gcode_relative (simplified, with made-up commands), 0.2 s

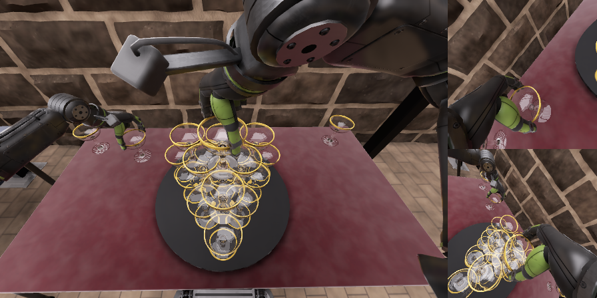R 333 4 337, 4 -6 -100, 90 44 0, 83, tips 15 -2 125, 24 96 126, 6 95 126, -10 43 56, -22 42 51. L 565 340 92, 0 0 -100, -94 33 0, 84, tips 15 2 125, 24 -96 126, 6 -97 126, -10 -40 66, -21 -39 59. Base. Head 0 48. Camera 101 2 546, 67 0 -74, 0 -100 0

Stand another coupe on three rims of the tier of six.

T1 G91 G1 X0.0 Y0.0 Z0.0 A0.0 B0.0 C0.0 S88.6
T1 M100 (thumb) 0.8 -5.1 -0.1
T1 M100 (index) -0.7 4.5 0.1
T1 M100 (middle) -0.8 5.2 0.0
T2 G91 G1 X0.0 Y0.0 Z0.0 A0.0 B0.0 C0.0 S68.7
T2 M100 (thumb) 0.1 5.7 0.8
T2 M100 (index) -1.0 -6.4 0.2
T2 M100 (middle) 0.0 -3.9 0.1
